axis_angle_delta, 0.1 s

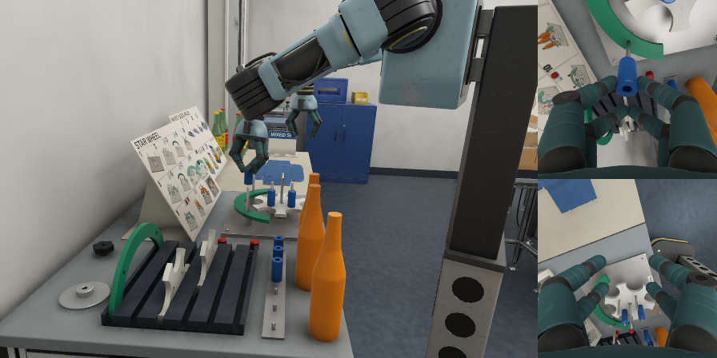R 462 -308 211, -2 -3 -100, -99 -14 3, 46, tips 18 -31 131, 19 31 131, -19 31 130, -19 -31 130. L 459 54 161, -4 25 -97, -98 -21 -2, 17, tips 19 16 131, 19 -17 131, -19 -6 127, -19 7 127. Base. Camera -78 879 426, 47 -83 -29, -86 -50 4

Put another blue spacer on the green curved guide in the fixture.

right position: 0.0 0.0 0.0; rotation: -0.98 -0.05 -0.20 0.1; gripper: 4.6; thumb: 0.0 0.0 0.0; index: 0.0 0.0 0.0; middle: 0.0 0.0 0.0; ring: 0.0 0.0 0.0
left position: 0.0 0.0 -0.9; gripper: 0.2; thumb: 0.0 -0.9 -0.3; index: 0.0 1.6 -0.6; middle: 0.0 0.5 -0.2; ring: 0.0 -0.5 -0.2
base: 0.0 0.0 0.0
